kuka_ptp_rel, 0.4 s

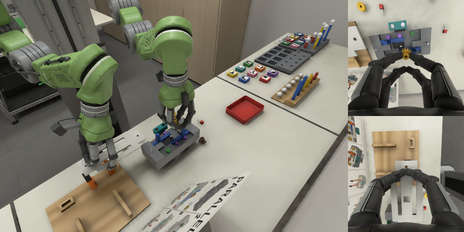R joints -14 -20 79 50 100 148 -53, 477 -181 145, 0 -33 -94, -100 0 0, 0, tips 18 -6 144, 18 4 145, -18 46 147, -18 -44 146. L joints -16 8 53 54 116 153 33, 540 60 156, 0 -1 -100, 15 99 -1, 10, tips 18 12 146, 18 -13 146, -18 -4 147, -18 7 147. Torso joints 745. Base. Camera 857 -203 582, -56 45 -69, 66 75 -6

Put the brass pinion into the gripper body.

L: PTP_REL {A1 -1.40, A2 0.48, A3 -6.16, A4 4.45, A5 4.28, A6 -4.37, A7 5.02}
L: GRIP(0.0)
